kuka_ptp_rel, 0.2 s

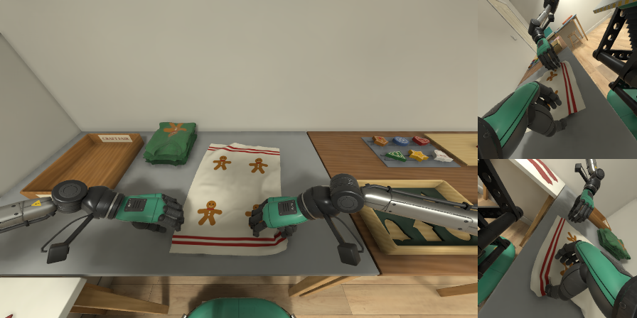R joints 66 70 -81 134 85 -45 -29, 319 -87 35, 1 6 -100, 8 100 6, 58, tips 15 11 124, 21 84 125, 4 84 125, -13 85 122, -28 87 109. L joints 105 90 -125 125 -48 41 98, 331 191 37, 3 -27 -96, -11 96 -27, 29, tips 15 -25 125, 21 -69 125, 4 -69 125, -13 -70 122, -28 -72 109. Torso joints 228. Base. Head 0 36. Camera 150 0 482, 71 0 -70, 0 -100 0

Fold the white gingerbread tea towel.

R: PTP_REL {A1 0.80, A2 1.81, A3 1.35, A4 1.62, A5 0.25, A6 0.02, A7 2.99}
R: GRIP(59.6)
R: SET_ring({ring_x 0.0, ring_y -1.2, ring_z 0.0})
L: PTP_REL {A1 1.01, A2 2.02, A3 1.93, A4 1.62, A5 -3.16, A6 1.26, A7 5.82}
L: GRIP(32.3)
L: SET_thumb({thumb_x 0.0, thumb_y 2.0, thumb_z 0.0})
L: SET_index({index_x 0.0, index_y -2.1, index_z 0.0})
L: SET_middle({middle_x 0.0, middle_y -2.1, middle_z 0.0})
L: SET_ring({ring_x 0.0, ring_y -2.3, ring_z 0.0})
L: SET_little({little_x 0.0, little_y -2.3, little_z 0.0})
